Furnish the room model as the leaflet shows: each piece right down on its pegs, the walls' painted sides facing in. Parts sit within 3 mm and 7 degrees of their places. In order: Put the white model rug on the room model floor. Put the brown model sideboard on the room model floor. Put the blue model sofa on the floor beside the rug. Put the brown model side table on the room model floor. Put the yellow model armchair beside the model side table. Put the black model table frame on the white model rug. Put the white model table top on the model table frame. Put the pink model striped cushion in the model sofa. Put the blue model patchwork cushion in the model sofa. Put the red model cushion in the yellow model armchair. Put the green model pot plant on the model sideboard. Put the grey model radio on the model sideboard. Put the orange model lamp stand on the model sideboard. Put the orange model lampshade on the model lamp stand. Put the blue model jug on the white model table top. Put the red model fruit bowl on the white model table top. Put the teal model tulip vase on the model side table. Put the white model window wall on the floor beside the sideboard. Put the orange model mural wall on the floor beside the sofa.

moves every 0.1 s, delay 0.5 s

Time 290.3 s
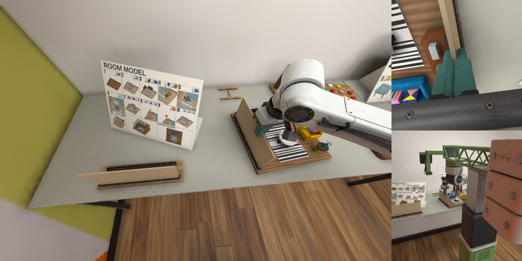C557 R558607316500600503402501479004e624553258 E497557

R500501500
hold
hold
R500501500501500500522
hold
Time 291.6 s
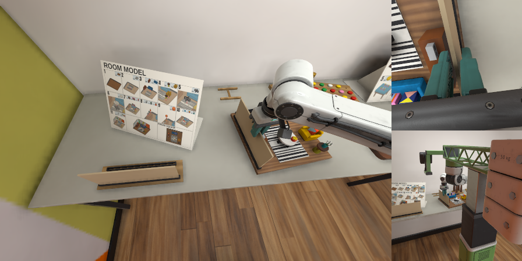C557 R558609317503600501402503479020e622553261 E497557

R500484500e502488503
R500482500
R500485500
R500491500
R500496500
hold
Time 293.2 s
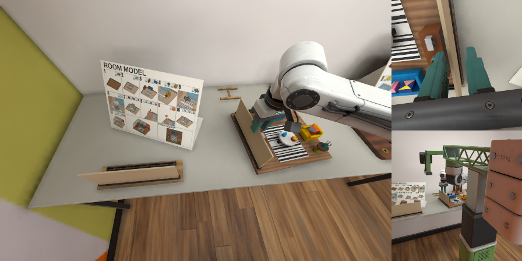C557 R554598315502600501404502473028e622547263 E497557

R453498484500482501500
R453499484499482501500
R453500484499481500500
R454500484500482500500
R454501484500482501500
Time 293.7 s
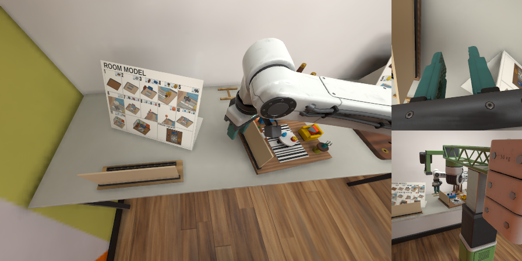C557 R531594307502600501418502443032e611544276 E497557

R453502484500482501500
R453503483500481500500e456499517
R453503483500481500500e454497515
R453504483500482500500e453498512
R453505483499482500500e452500509
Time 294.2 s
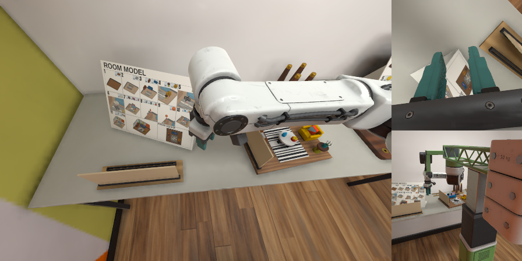C557 R506594299501600501442502419032e592544289 E497557

R452506483499482501500e452501506
R452507483500482501500
R456509484500483500500
R461510486500484500500
R472509490500488501500
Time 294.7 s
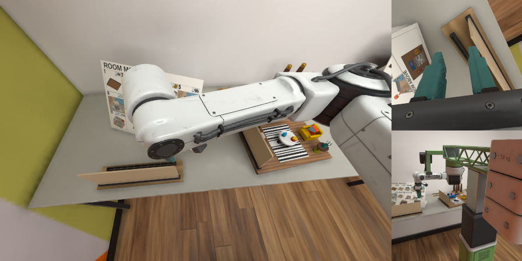C557 R480596290501600501473501404032e568543297 E497557

R484507494500493501500
R492504498500497500500
R496501499500498500500
hold
hold
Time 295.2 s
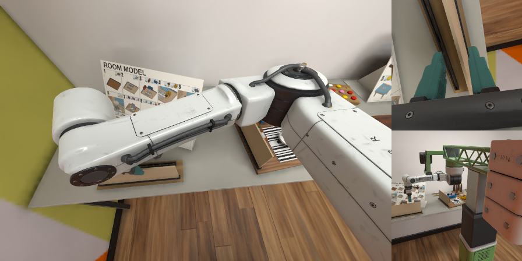C557 R457600282501600500504500400032e543544298 E497557

hold
hold
R500505500
R501510499
R501515499e502506499
R501517499500501501500e502505499
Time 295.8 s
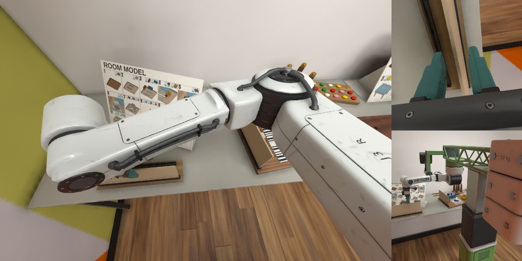C557 R454602280500600500510500400032e538545297 E497557

R500515499e501507498
R500509500
R500504500
hold
R500500499
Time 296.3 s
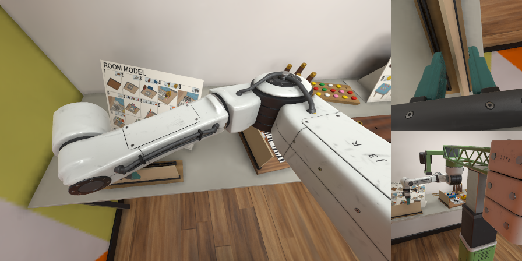C557 R454607280500600500509500400032e538547297 E497557

R500500499500500500468
hold
hold
hold
hold
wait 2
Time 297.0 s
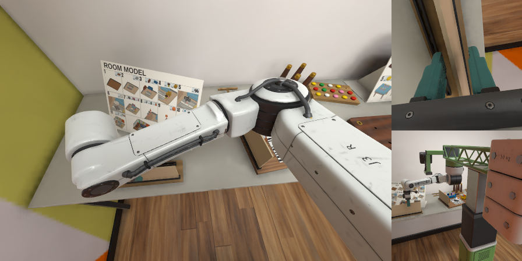C557 R454611280500600500509500400032e539550296 E497557

hold
hold
hold
R500491500
R501482501
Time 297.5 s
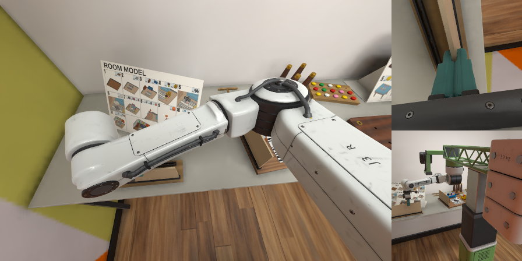C557 R454611280500600500509500400005e539550296 E497557

R509475502501503500500
R520473504500507500500
R531474506500509500500
R539477508500510500500e541488504
R545479510500511500500
R549480510500512500500
R550481510500512500500
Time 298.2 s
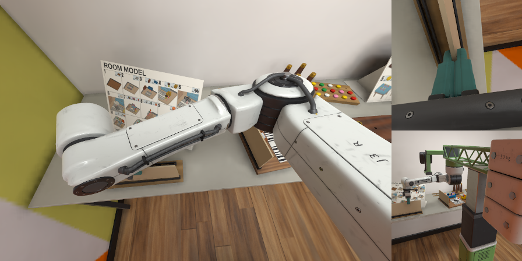C557 R456605280500600501507501400004e540547297 E497557

R551482511500512500500
R551483511499513500500e551489488
R550483511499514500500e551486485
R550483511500514500500e551472482
R550483512500515500500e551472478
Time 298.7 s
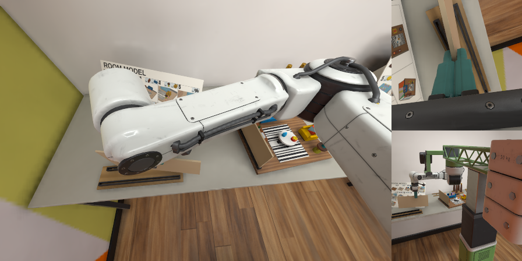C557 R477592285499600501488501401004e562542298 E497557

R551483512500516500500e547482474
R550482512500516500500e546490471
R550482512500517500500e542489469
R549482513500518500500
R548483513500518500500
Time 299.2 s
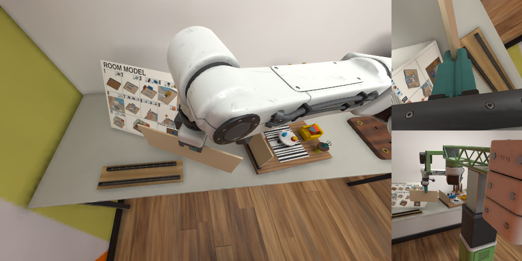C557 R504583291499600501464500407004e590534291 E497557

R547483513500518500500
R546483514501519500500e526486469
R543483514501519500500e522471469
R540483514500519500500e518472472
R539484514500519500500e514483476
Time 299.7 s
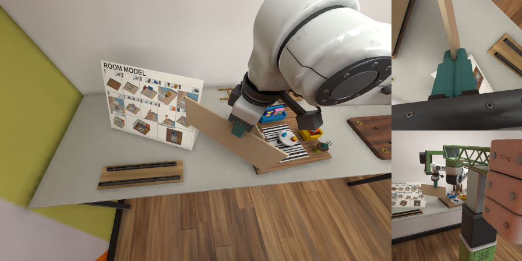C557 R531574298499600501437500422004e614527276 E497557

R537485514501519500500
R535485514501519500500
R532486514500519500500
R530487515500519500500
R529487516501519499500
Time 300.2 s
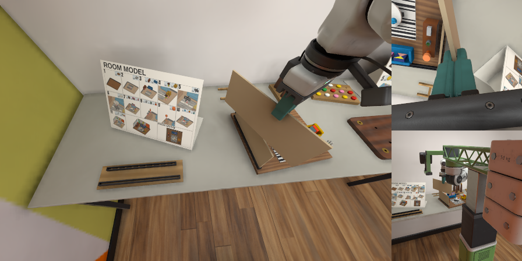C557 R554565305499600502414500449004e628517259 E497557

R527487516501519499500
R525488517501519500500e499489498
R523489518501519500500e499489498
R522490518501519500500
R520491519500519500500
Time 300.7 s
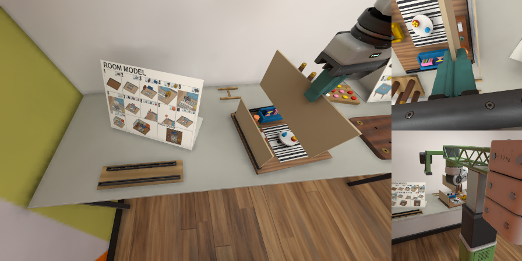C557 R573558313499600502402500482004e632513250 E497557

R518492520500519500500
R516493522501519500500
R514495523501519499500
R512496525501519499500
R509499527501519500500e488494517
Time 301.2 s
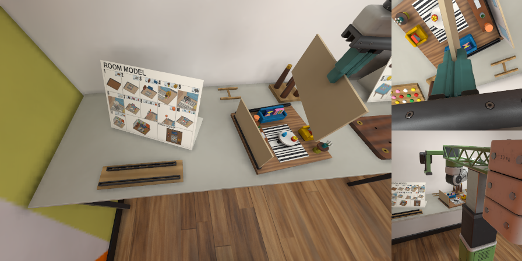C557 R586552322501600503402500518004e632508249 E497557

R508501528501519500500
R506505531501518500500
R503510534501518500500
R499517537500518499500
R495524539500518499500
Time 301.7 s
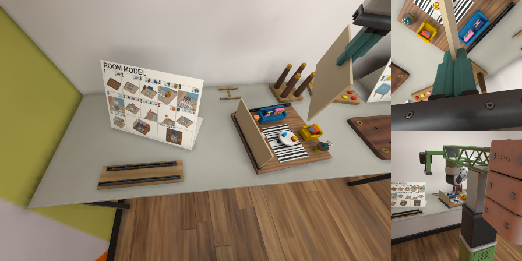C557 R594549334502600503414500551004e628506255 E497557

R491532538501516499500e473516531
R489538534501514500500e473518529
R486543528501513500500e476521523
R484547522501512499500e479530520
R483549514501511499500
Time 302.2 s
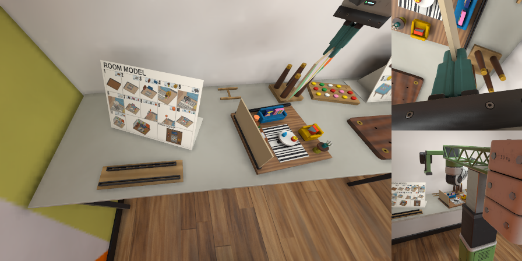C557 R597553352503600502437500578004e618507269 E497557

R482551507501510500500
R482548499501510500500
R483543495500510500500
R488530494500507500500e500515499
R493518496500504500500e501506498
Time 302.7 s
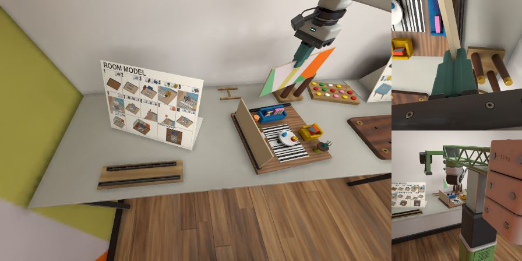C557 R591574369504600502460500592004e604519283 E497557

R496508497
R498504498500501500500
hold
hold
hold
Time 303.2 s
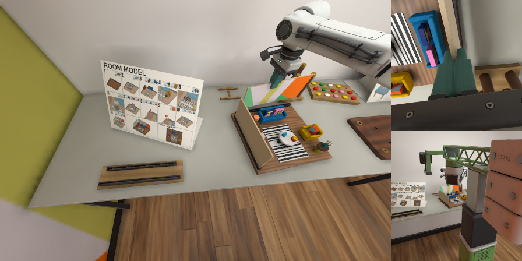C557 R582598369505600501477500597004e602533285 E497557

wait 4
R500501501
R500504501499500500500
R499507501
R499508500
R500508500
R500508500
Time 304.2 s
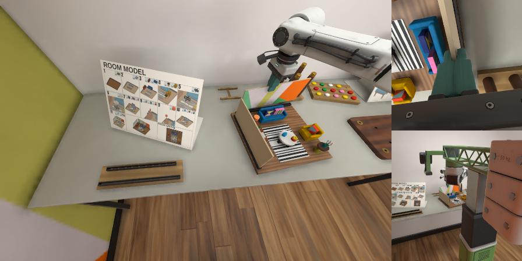C557 R581600368505600501479500598004e602533285 E497557

R497506499
R496503499
R498501499500501500500
R499501499500501501500
R501502500500500503500
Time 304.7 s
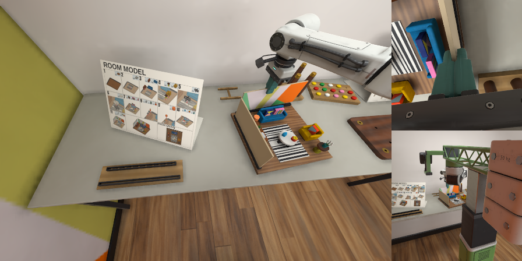C557 R581604369505600501479500598004e600535285 E497557

R502504501499500504500
R502504502498500503500
R501503502
R501502502499500501500
R501502501
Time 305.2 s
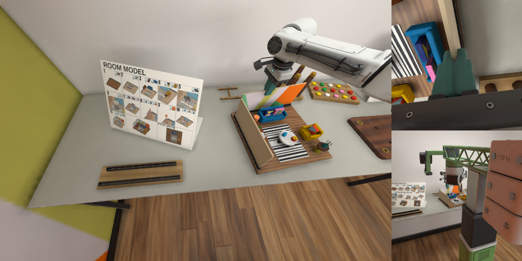C557 R580606368504600501480500598004e600537285 E497557

hold
hold
R500500500
hold
R500500500500500500522
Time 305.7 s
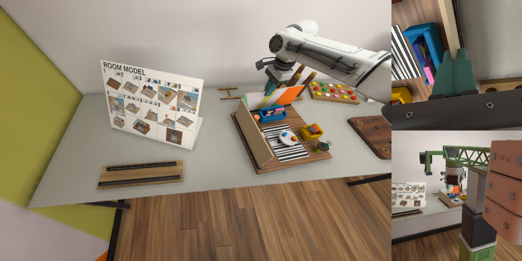C557 R581608369500600498479502598004e598538286 E497557

hold
hold
hold
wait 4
R500500500
hold
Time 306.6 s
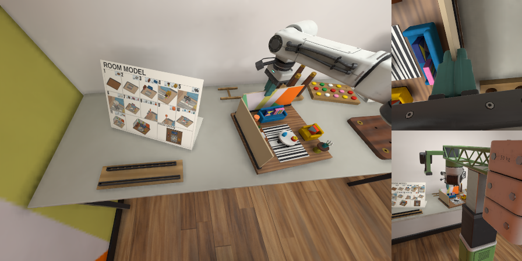C557 R581608369501600498479502598004e598538287 E497557

R500499500
R500493500
R500487500500500500540
R500478500500500500540
R500471499500500500540e505483498
R500465499500500500540e505478498
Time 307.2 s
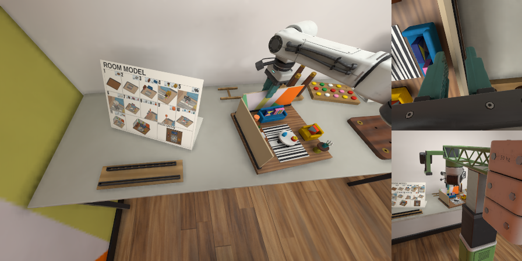C557 R581608369501600498479502598026e598539287 E497557

R500464500500500500540e503478499
R500465500500500500540
R500467500500500500539
R500475500
R500486500
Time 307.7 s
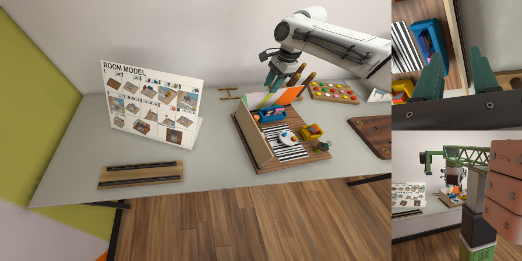C557 R581598369501600498479502598041e599534286 E497557

R500493500
R500496500
hold
hold
hold
